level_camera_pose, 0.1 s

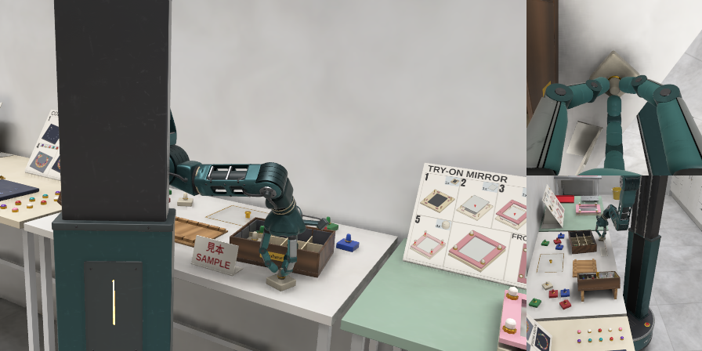R 74 491 1118, 0 100 0, -57 0 -82, 15, tips 0 -15 152, 13 8 153, -14 8 152. Base. Camera 538, 1 23 97, 100 -6 0
R518623529500600500443500418015t500500500i500500500m500500500 B500500500

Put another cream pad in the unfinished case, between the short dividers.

R519623530500600500443500418000t500505500i495497500m504498500
